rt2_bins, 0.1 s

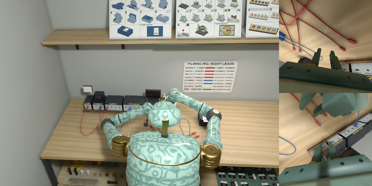R 629 59 151, 34 39 -86, 2 91 42, 21. L 535 73 79, 29 -40 -87, 69 72 -10, 30. Base. Camera -769 -76 1262, 80 18 -57, 19 -98 -4

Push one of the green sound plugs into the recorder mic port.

0 128 128 128 128 128 128 207 128 128 128 128 128 128 186 127 113 133
